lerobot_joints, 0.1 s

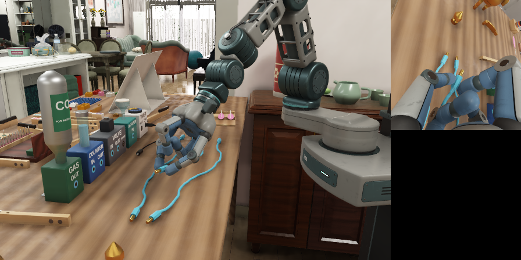R joints 60 -90 18 121 -5 -5 78, 576 135 90, 58 43 -70, 65 -75 8, 10, tips 0 -14 158, 21 0 125, 0 15 161, 23 0 99. Torso joints 518. Base. Camera 616 820 380, -14 -95 -29, -99 15 0
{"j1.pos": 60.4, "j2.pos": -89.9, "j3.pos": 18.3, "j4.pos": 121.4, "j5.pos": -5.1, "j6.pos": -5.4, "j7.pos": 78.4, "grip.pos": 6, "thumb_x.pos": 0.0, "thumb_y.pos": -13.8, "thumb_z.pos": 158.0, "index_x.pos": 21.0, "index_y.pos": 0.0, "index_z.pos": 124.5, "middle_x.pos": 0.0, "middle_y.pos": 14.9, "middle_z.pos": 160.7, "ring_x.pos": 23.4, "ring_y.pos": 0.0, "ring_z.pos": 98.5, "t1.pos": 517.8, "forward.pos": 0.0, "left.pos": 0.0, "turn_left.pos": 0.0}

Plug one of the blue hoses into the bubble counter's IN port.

{"j1.pos": 60.8, "j2.pos": -93.0, "j3.pos": 18.2, "j4.pos": 121.2, "j5.pos": 3.7, "j6.pos": -4.5, "j7.pos": 88.4, "grip.pos": 0, "thumb_x.pos": 0.0, "thumb_y.pos": -10.2, "thumb_z.pos": 156.1, "index_x.pos": 21.2, "index_y.pos": 0.0, "index_z.pos": 124.8, "middle_x.pos": 0.0, "middle_y.pos": 7.9, "middle_z.pos": 157.7, "ring_x.pos": 23.7, "ring_y.pos": 0.0, "ring_z.pos": 97.9, "t1.pos": 518.6, "forward.pos": 0.0, "left.pos": 0.0, "turn_left.pos": 0.0}
